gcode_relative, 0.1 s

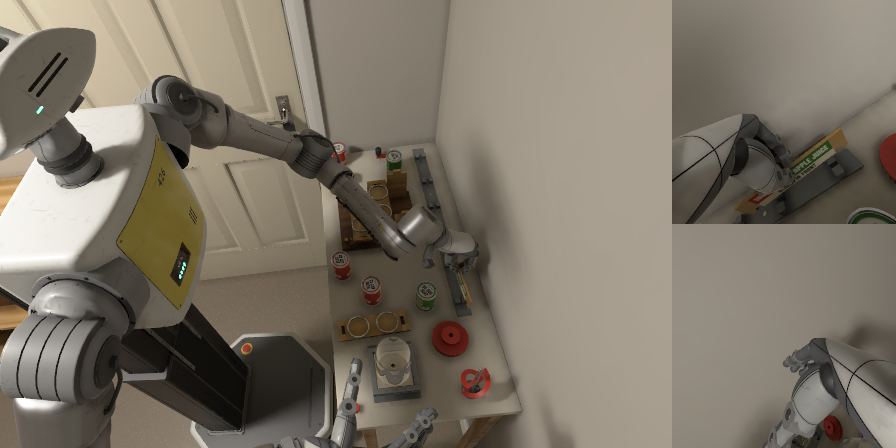R 476 -257 1266, 54 84 1, 78 -49 -38, 104, tips 9 -10 133, 25 112 135, 7 113 135, -11 113 131. L 691 157 887, 3 0 -100, -100 -8 -3, 0, tips 17 -43 134, 26 -59 135, 6 -58 135, -11 -44 65. Base. Camera 464 -420 1894, -8 60 -80, 99 0 -11

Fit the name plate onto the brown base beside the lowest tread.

T2 G91 G1 X-0.2 Y0.0 Z14.6
T2 M100 (thumb) -1.2 -0.5 -0.3
T2 M100 (ring) 0.0 -0.1 -0.9
